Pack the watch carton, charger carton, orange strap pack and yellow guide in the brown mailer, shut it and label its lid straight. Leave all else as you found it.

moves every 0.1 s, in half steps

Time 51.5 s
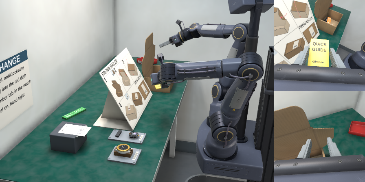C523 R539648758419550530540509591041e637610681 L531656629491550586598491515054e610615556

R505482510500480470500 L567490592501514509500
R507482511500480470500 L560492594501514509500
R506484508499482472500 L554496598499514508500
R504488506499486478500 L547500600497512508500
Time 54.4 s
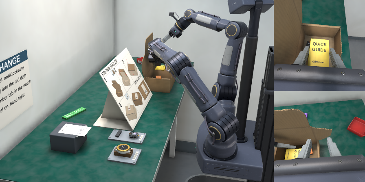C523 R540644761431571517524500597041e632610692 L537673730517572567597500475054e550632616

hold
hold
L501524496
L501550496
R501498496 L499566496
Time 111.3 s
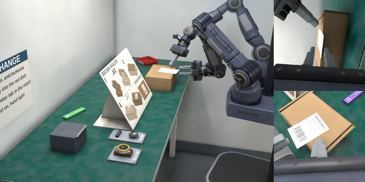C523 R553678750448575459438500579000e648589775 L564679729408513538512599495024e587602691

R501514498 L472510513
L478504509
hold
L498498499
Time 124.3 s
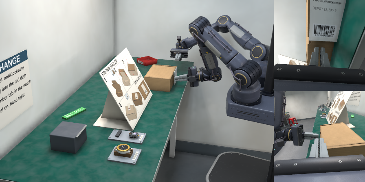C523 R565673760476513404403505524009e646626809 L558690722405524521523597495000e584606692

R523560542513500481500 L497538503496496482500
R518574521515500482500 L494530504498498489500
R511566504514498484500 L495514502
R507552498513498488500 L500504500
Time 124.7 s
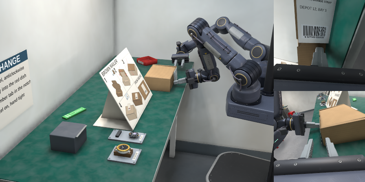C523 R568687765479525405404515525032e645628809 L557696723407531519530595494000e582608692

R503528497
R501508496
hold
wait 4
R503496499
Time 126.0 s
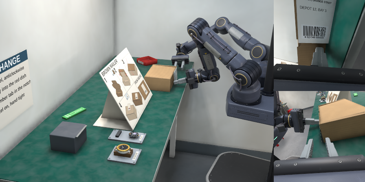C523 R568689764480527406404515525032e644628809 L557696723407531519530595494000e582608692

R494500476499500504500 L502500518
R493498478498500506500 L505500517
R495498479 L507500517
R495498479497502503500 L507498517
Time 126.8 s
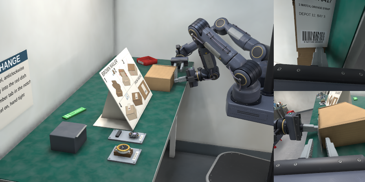C523 R566689758478524405404512526032e642629808 L559696731407531519530595494000e584609696

L503498510
L501498503
hold
hold
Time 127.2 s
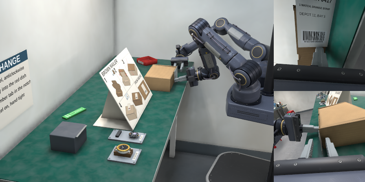C523 R566689759478524405404512526032e642629808 L559696732407531519530595494000e585609697

R501498496501500503468
hold
R499498496502500505500
hold
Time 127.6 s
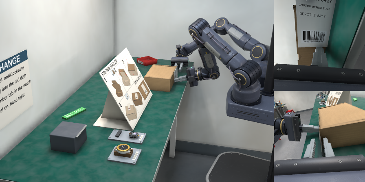C523 R566689758477524406404509526013e643629808 L559696732407531519530595494000e585609697

R501498498501500503500
hold
hold
hold
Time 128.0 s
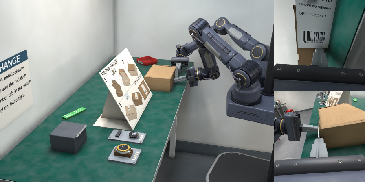C523 R566689758477524406404509526000e643629808 L559696732407531519530595494000e585609697

hold
hold
L504478482499506502530
R501496496 L507456469501514504500
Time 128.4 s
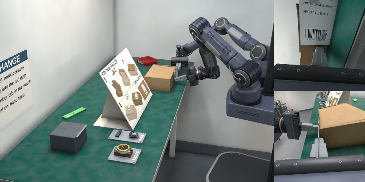C523 R566689758477524406404509526000e643629808 L559693730407530522529595493000e585608695

R506478494 L505442462502524507500
R513458494498498495500 L503440463501530509500
R511446493493498485500 L501446475502532511500
R505446493487498476500 L497460490502532513500
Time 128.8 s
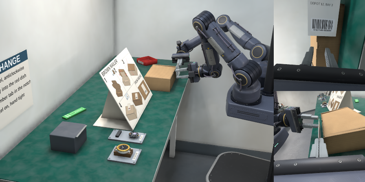C523 R567681757480522405404517524000e644624808 L560682725412523542520597489030e587597682

R498448495485498471500 L494470500501534515500
R496450494484496467500 L494472504500536517500
R496452494482496466500 L494472504500536517500
R496452494482496466500 L494474504501536515500
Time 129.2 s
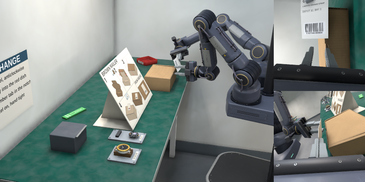C523 R566671756487515402411542519000e642622805 L558676725423514563505599485030e586594672

R497454497484496469500 L496474505503534516500
R496452494484496469500 L496474505502536518500
R496454494484498467500 L499474504500536517500
R495454496484498467500 L497474503501536515500
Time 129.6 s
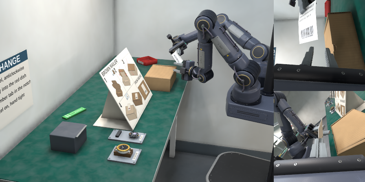C523 R565661756491507401424564511000e640622803 L557671726441505580490599486030e586592662

R495452496482496468500 L499474504501536515500
R495456496484496469500 L499474502501534515500
R497462497486498474500 L499474502502534518500
R499470497490500481500 L499474502502536518500
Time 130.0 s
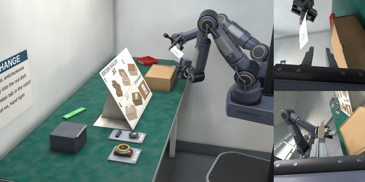C523 R564653755494498400439579502000e638622801 L556666727462499593476597491030e587591655

R499484497495500490500 L497476501501536515500
L500476500501536515500
R503498499 L500476500500536517500
L500476500500536517500
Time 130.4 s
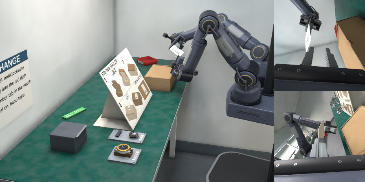C523 R564651755494497400441581501000e638621801 L556661727488496599463593499030e587591651

L501476498501534515500
L499478497501534515500
L499478497501534515500e489510513
L499478497501534515500
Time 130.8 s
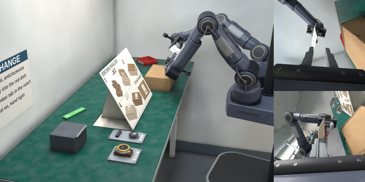C523 R564651755494497400441581501000e638621801 L555657727513496599454588510030e585592652

L501476498501534515500
L499478496501532515500
L499484496502528513500
L501488496500522511500
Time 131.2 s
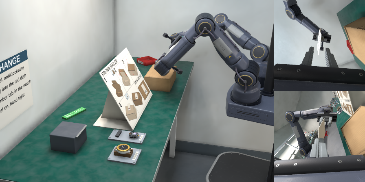C523 R564651755494497400441581501000e638621801 L554653726535498594449583521030e583594654

L503492499501512504500
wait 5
R502500501
hold
hold
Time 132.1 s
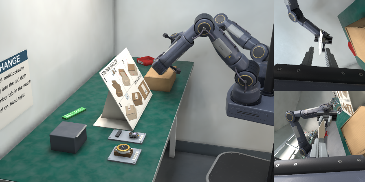C523 R564652755494497400441581501000e638621801 L555652726538498592449583523030e582595654

hold
L507498511502500501500
L510500525504502499500
L514502533
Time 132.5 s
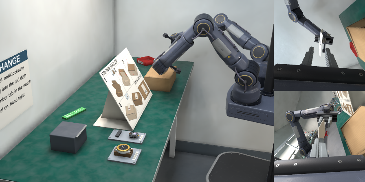C523 R564652755494497400441581501000e638621801 L556652729539496592449582525030e582596656

L512502532503502499500
L515500531504504499500
L512500526
L507500515503500499500
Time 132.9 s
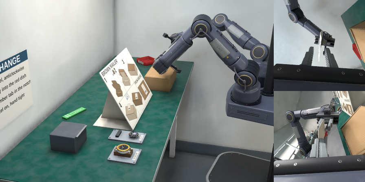C523 R564652755494497400441581501000e638621801 L558653735541494591450582527030e580597659

L504500506501500498500
hold
R503498499
L501498498500500500470
hold
L503498499
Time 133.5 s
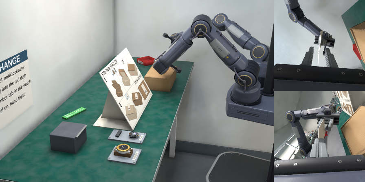C523 R564651755494497400441581501000e638621801 L558653736541494591451583528030e580597659

hold
L503498499
hold
hold
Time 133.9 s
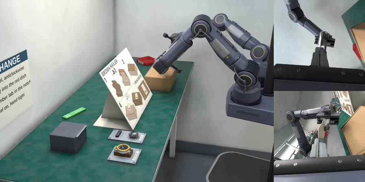C523 R564651755494497400441581501000e638621801 L558653736541494591451583528000e580597659

hold
R503498499500500500540
R503498499500500500540
R503500499500500500540
R503500499500500500540
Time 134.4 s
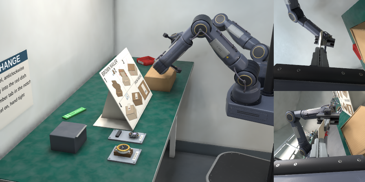C523 R564651755494497400441581501002e638621801 L558653736541494591451583528000e580597659

R503500499500500500540
R503498499500500500527
hold
hold
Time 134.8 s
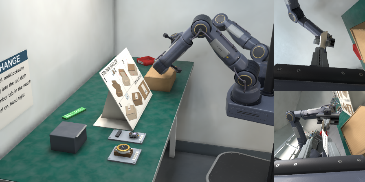C523 R564652755494497400441581501044e638621801 L558653736541494591451583528000e580597659

R502498511
R504500531
R504502548
R506500549
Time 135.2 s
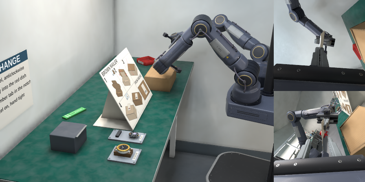C523 R564652761494497400441581501044e638623802 L558653736541494591451583528000e580597659

R506500536
R505500517
hold
hold
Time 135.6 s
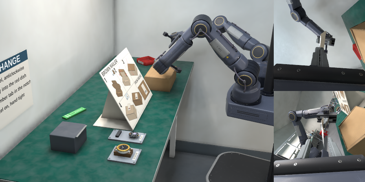C523 R565652766494497400441581501044e638625803 L558653736541494591451583528000e580597659

R497494497505500504460 L500500500501492498500
R492492497511502506460 L497502503502482494500
R486490497517506506460 L497502503501472490500
R484490498521508506500 L496504505503468486500
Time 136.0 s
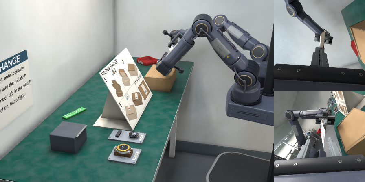C523 R563651766492503400439579507044e638623802 L557653736529491595451584523000e582596658

R482488498523508508500 L494504504503466486500
R482488498524508509500 L492506504501466485500
R482488498524508509500 L492506504501464485500
R481486500524508509461 L495506502504464484500
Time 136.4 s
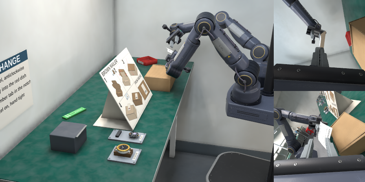C523 R558649765486520403435572524024e639616799 L555655737503488599456589512000e584593655

R480488497525508507500 L495506502504466484500
R480490497525508507500 L493506502501466485500
R480492495524508509500 L494506500501464485500
R480496495524508509500 L496506501503464486500
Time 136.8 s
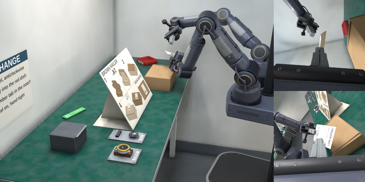C523 R554647765479535409433563540000e640611795 L554656738477487596464593504000e585592655

R479496494524508509500 L494508500503464486500
R479498493524508509500 L494508500501466485500e506496525
R479500493524508509500 L494508498501466485500e507496528
R481500489524508509500 L496508499503464486500
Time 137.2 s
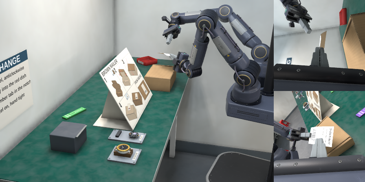C523 R549647763471549418432549554000e641605790 L552658738452490587474597497000e587591660

R481504489525510507500 L494508498503464486500
R479508486525510507500 L494508498501466485500
R478510484524508509500 L495508496501466485500
R479516482524508509500 L496510494503464486500
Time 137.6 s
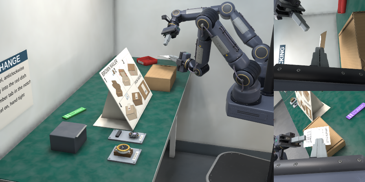C523 R544649761463561430433535566000e642600785 L551660738431495572486599494000e588591666

R480518480524508509500 L496510494504464484500
R480520478524508509500 L496510494503464486500
R479522476524508509500e498486476 L498510495501464485500
R479522476524508509500e496488475 L498510495501464485500
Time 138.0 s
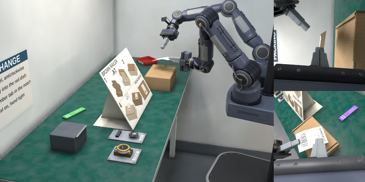C523 R540653756455570444435518574000e642596779 L550663737414502552498600493000e589592673

R480520478525508507500 L498508493503464486500
R482518479523508506500 L500510494503466486500
R485514482517506506500 L502508494502472488500
R490510488511504504500 L501506496501478490500
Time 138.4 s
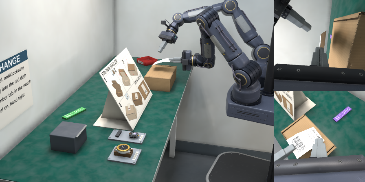C523 R535657752449575458439503579000e641593773 L549665736405510530509599496000e591593679

R496506494506502502500 L501502496
hold
hold
hold
